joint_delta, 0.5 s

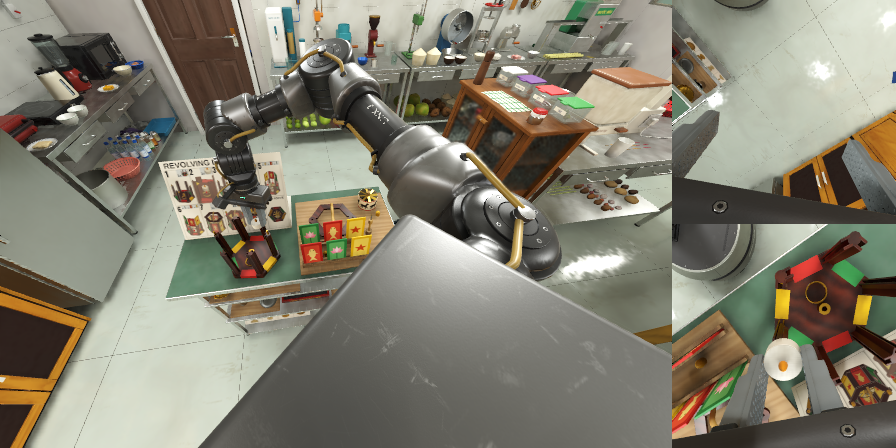R joints 100 28 -115 89 -66 15 -148, 561 -230 220, -6 9 -99, 87 48 -1, 30. L joints -30 141 37 99 -76 41 133, 483 410 498, 0 0 -100, 0 100 0, 110. Torso joints 908. Base. Head -49 51. Camera 100 -57 738, 41 -48 -78, -76 -65 0

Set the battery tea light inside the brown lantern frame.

R403358449298570519358470 L501501501502500500502500 B500500500
